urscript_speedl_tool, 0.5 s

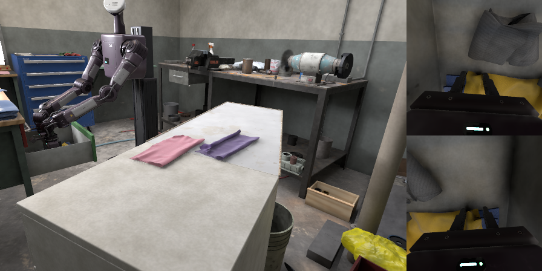R -952 661 1453, 0 100 0, -67 0 74, 39. L -826 661 1312, 0 100 0, -67 0 74, 40. Base. Camera 1160, 1 34 94, 100 -4 0

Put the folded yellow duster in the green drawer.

speedl(in_tool([-0.002, 0.000, -0.057, -0.01, 0.02, 0.00]), a=5) # right
rq_move(164) # right
speedl(in_tool([-0.001, 0.000, -0.059, 0.01, 0.03, 0.00]), a=5) # left
rq_move(162) # left
set_base([0.000, 0.000, 0.000])
